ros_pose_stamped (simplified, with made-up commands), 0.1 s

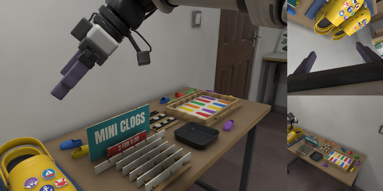R 929 209 286, 59 40 -70, -61 79 -7, 110. Base. Camera 632 492 385, 40 -85 -33, -91 -41 -3
pose: {position: {x: 0.9292, y: 0.2088, z: 0.2863}, orientation: {x: -0.310, y: 0.867, z: 0.097, w: 0.377}}
gripper: {position: 0.1100}
base: {forward: 0.0000, left: 0.0000, turn_left: 0.000}

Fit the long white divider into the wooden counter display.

pose: {position: {x: 0.9303, y: 0.1678, z: 0.2609}, orientation: {x: -0.410, y: 0.866, z: 0.050, w: 0.283}}
